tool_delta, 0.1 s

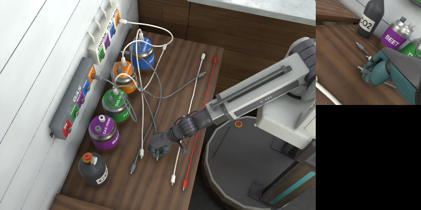R 0 1371 526, -8 98 -17, -100 -8 3, 11, tips 15 33 121, 23 60 122, 6 59 123, -8 29 66, -17 31 57. Base. Camera 2155, 0 87 49, 100 0 0

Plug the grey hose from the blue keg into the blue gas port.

R504502459498502506489t501517493i499493498m500491496r500500498l500500501 B500500500
